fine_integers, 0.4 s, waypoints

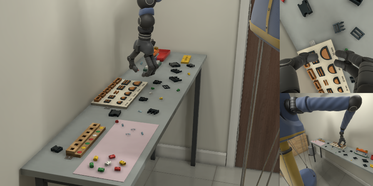R 509 -692 64, 9 -8 -99, -70 70 -11, 45, tips 0 -34 159, 15 33 160, -15 33 160. Base. Camera 648 1337 722, -6 -93 -35, -100 6 1
50950,-69204,6439,-11808,28530,-1593,4465,0,-3412,15870,1517,3310,16016,-1517,3296,15991,0,0,0

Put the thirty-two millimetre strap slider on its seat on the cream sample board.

41138,-67158,6182,-2916,31196,-183,4612,0,-3495,15874,1517,3413,16007,-1517,3399,15982,3,-2,1
